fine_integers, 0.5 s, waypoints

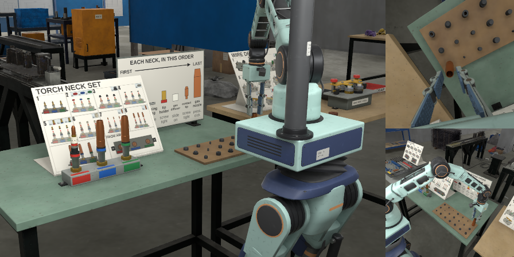R 531 -357 111, 0 0 -100, 25 97 0, 36. Base. Camera -822 1045 586, 75 -60 -28, -62 -78 0
53132,-35665,11103,3964,31150,50,3575,0,0,0

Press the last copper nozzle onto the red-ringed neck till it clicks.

53168,-35675,6173,3964,31139,49,3575,-3,12,4
